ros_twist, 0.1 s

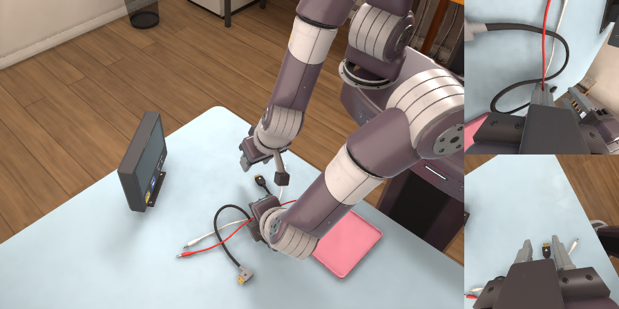R 345 -231 57, -5 -39 -92, -99 14 0, 42. L 419 -116 37, -23 -64 -73, -2 -75 66, 3. Base. Camera 741 242 762, -38 -55 -74, -81 58 -1

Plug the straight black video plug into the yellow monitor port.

right_twist: {linear: {x: 0.000, y: 0.000, z: 0.000}, angular: {x: 0.00, y: 0.00, z: 0.00}}
right_gripper: {position: 0.042}
left_twist: {linear: {x: 0.000, y: 0.000, z: 0.000}, angular: {x: 0.00, y: 0.00, z: 0.00}}
left_gripper: {position: 0.000}
cmd_vel: {linear: {x: 0.000, y: 0.000}, angular: {z: 0.00}}
